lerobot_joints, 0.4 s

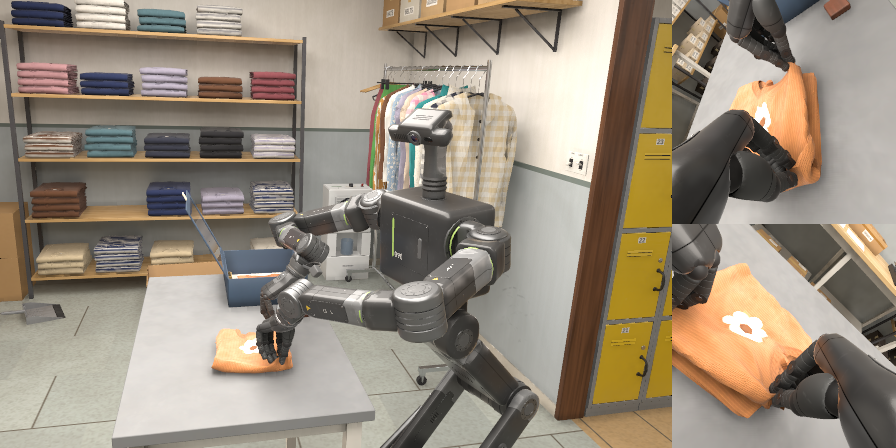R joints 62 53 -76 138 32 -98 90, 380 -188 54, 0 0 -100, 97 -22 0, 0, tips 13 41 126, 22 51 126, 2 51 127, -13 47 122, -28 49 109. L joints 85 26 -97 95 95 -45 -22, 438 -31 35, 0 0 -100, -7 100 0, 0, tips 14 -37 125, 19 -52 126, 4 -52 125, -12 -47 122, -27 -49 109. Torso joints 272. Base. Camera 982 1107 713, -50 -83 -26, -86 51 4
{"right_j1.pos": 62.1, "right_j2.pos": 53.1, "right_j3.pos": -75.7, "right_j4.pos": 138.1, "right_j5.pos": 32.2, "right_j6.pos": -97.7, "right_j7.pos": 89.8, "right_grip.pos": 0, "right_thumb_x.pos": 13.0, "right_thumb_y.pos": 41.5, "right_thumb_z.pos": 125.6, "right_index_x.pos": 22.4, "right_index_y.pos": 50.7, "right_index_z.pos": 125.8, "right_middle_x.pos": 2.2, "right_middle_y.pos": 50.9, "right_middle_z.pos": 126.8, "right_ring_x.pos": -12.6, "right_ring_y.pos": 47.2, "right_ring_z.pos": 122.1, "right_little_x.pos": -27.6, "right_little_y.pos": 49.1, "right_little_z.pos": 109.2, "left_j1.pos": 85.4, "left_j2.pos": 25.8, "left_j3.pos": -97.3, "left_j4.pos": 95.0, "left_j5.pos": 95.2, "left_j6.pos": -45.0, "left_j7.pos": -21.9, "left_grip.pos": 0, "left_thumb_x.pos": 13.5, "left_thumb_y.pos": -37.2, "left_thumb_z.pos": 125.4, "left_index_x.pos": 19.4, "left_index_y.pos": -51.9, "left_index_z.pos": 126.0, "left_middle_x.pos": 4.0, "left_middle_y.pos": -51.7, "left_middle_z.pos": 125.5, "left_ring_x.pos": -12.2, "left_ring_y.pos": -47.2, "left_ring_z.pos": 122.0, "left_little_x.pos": -27.4, "left_little_y.pos": -49.1, "left_little_z.pos": 109.3, "t1.pos": 272.1, "forward.pos": 0.0, "left.pos": 0.0, "turn_left.pos": 0.0}

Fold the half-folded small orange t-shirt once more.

{"right_j1.pos": 60.7, "right_j2.pos": 53.3, "right_j3.pos": -76.5, "right_j4.pos": 138.8, "right_j5.pos": 30.4, "right_j6.pos": -97.9, "right_j7.pos": 91.1, "right_grip.pos": 0, "right_thumb_x.pos": 18.6, "right_thumb_y.pos": 75.6, "right_thumb_z.pos": 109.9, "right_index_x.pos": 18.7, "right_index_y.pos": 31.4, "right_index_z.pos": 117.2, "right_middle_x.pos": 5.0, "right_middle_y.pos": 40.1, "right_middle_z.pos": 121.2, "right_ring_x.pos": -12.6, "right_ring_y.pos": 47.1, "right_ring_z.pos": 122.1, "right_little_x.pos": -27.0, "right_little_y.pos": 49.4, "right_little_z.pos": 109.1, "left_j1.pos": 85.4, "left_j2.pos": 25.8, "left_j3.pos": -97.3, "left_j4.pos": 95.0, "left_j5.pos": 95.2, "left_j6.pos": -45.0, "left_j7.pos": -22.0, "left_grip.pos": 0, "left_thumb_x.pos": 18.3, "left_thumb_y.pos": -70.4, "left_thumb_z.pos": 109.9, "left_index_x.pos": 19.5, "left_index_y.pos": -33.0, "left_index_z.pos": 117.9, "left_middle_x.pos": 4.7, "left_middle_y.pos": -42.7, "left_middle_z.pos": 120.9, "left_ring_x.pos": -12.2, "left_ring_y.pos": -47.3, "left_ring_z.pos": 121.9, "left_little_x.pos": -27.2, "left_little_y.pos": -49.2, "left_little_z.pos": 109.2, "t1.pos": 272.1, "forward.pos": 0.1, "left.pos": 0.0, "turn_left.pos": 0.0}
